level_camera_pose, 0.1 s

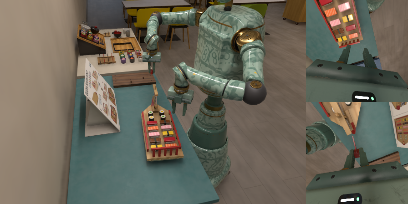R 0 665 1304, 1 100 1, -100 1 7, 15. L 133 655 863, 0 100 -1, 93 -1 -37, 39. Base. Camera 1713, 1 57 82, 100 -1 0
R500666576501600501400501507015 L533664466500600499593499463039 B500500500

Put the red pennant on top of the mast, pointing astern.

R503666561501600501400501495009
